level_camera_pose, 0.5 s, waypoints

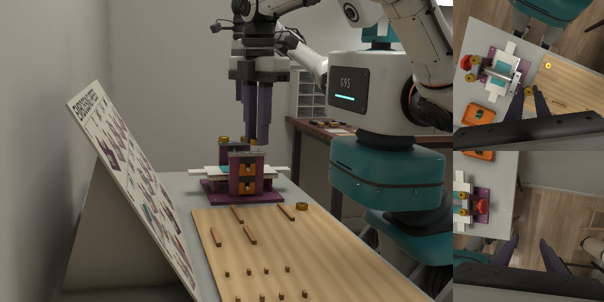R 49 129 1331, 0 100 0, -19 0 98, 60. L 66 173 932, 1 100 0, 67 -1 -74, 24. Base. Camera 1122, 0 21 98, 100 -2 0
R512532583500600500481500598060 L516543483501600500567499426024 B500500500

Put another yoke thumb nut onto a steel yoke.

L506546492500600500598500482000
